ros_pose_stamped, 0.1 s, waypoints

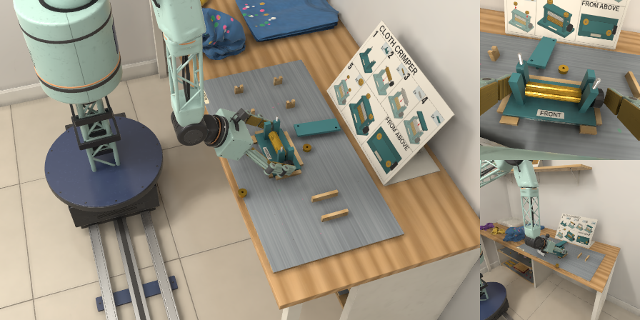R 505 -623 47, 82 -3 -57, -3 -100 0, 176. Base. Camera -24 -1633 1385, 23 58 -78, 94 -35 2
pose: {position: {x: 0.5049, y: -0.6228, z: 0.0472}, orientation: {x: 0.886, y: -0.015, z: 0.463, w: 0.008}}
gripper: {position: 0.1760}
base: {forward: 0.0000, left: 0.0000, turn_left: 0.000}

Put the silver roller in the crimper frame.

pose: {position: {x: 0.4916, y: -0.6224, z: 0.0569}, orientation: {x: 0.887, y: -0.014, z: 0.461, w: 0.008}}
base: {forward: 0.0003, left: -0.0004, turn_left: 0.001}
